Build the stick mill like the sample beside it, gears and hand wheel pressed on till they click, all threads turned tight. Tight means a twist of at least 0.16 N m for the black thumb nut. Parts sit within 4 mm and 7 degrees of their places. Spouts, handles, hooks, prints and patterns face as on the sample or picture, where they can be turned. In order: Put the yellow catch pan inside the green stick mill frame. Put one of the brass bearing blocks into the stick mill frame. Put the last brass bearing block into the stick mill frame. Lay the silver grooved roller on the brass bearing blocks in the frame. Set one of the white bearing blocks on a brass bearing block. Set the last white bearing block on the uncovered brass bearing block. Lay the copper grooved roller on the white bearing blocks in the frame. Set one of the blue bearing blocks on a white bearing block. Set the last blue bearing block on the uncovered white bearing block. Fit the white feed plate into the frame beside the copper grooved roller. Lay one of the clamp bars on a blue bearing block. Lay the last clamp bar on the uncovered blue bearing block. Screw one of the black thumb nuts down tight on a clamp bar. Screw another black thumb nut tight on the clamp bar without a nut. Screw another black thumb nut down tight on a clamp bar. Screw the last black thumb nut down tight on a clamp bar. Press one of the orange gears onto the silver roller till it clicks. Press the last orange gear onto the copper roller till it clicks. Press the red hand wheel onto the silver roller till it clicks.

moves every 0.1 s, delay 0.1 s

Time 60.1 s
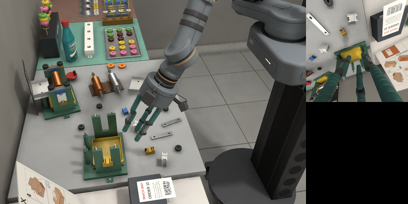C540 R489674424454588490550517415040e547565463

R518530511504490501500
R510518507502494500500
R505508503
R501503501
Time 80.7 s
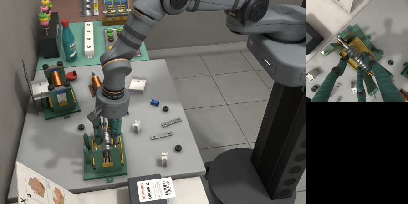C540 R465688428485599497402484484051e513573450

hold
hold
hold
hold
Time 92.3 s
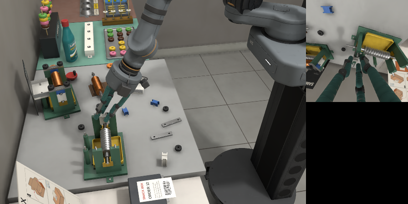C540 R459675444452587492582541459027e522561468

R501521500
R501522500
R501519500
R501516500
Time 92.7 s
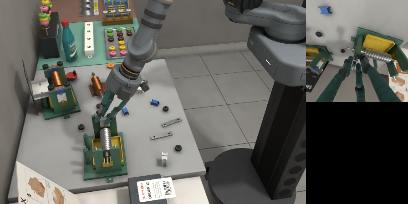C540 R459679444452588492582541459027e521564468

R501513500
hold
hold
R501507500
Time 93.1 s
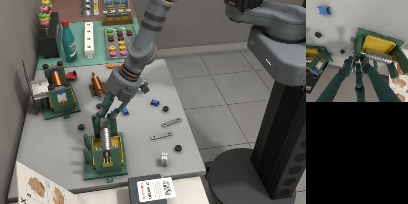C540 R459680444452587492581541459027e521565467

R501502500501497498510
R501500500501497498509
hold
R500500500501499500500
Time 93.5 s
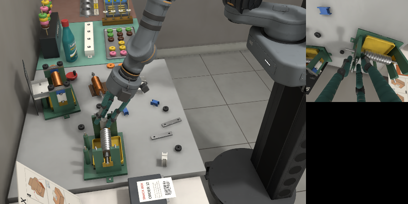C540 R459680444454588492583540460035e521564468

hold
R500500500
hold
hold
hold
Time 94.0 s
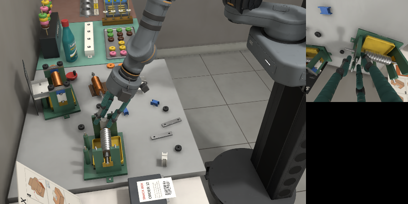C540 R460680444454588492583540461037e521564467

R500495500
R500489500
R502479500500502500500
R504472498500505500503
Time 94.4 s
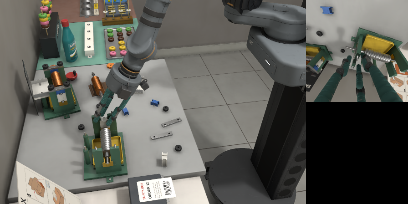C540 R460677444453588492583540461037e521562467

R509472495499511500500
R516476492498519499500
R524487489497529499500
R530498486497536500500
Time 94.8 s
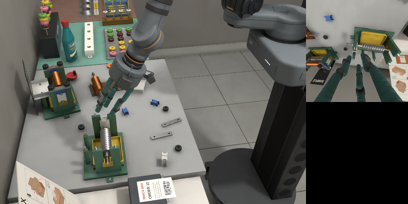C540 R464664442453588500572538443037e526551462

R532505485497538500500e513502455
R532509485497539501500
R532513486497539502500
R532515486497539502500
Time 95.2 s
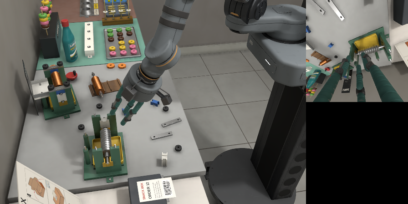C540 R478667435458588521528535411040e531551444

R531515486497539502500
R531516486497539502500
R530516486498538503500
R530515486498538504500
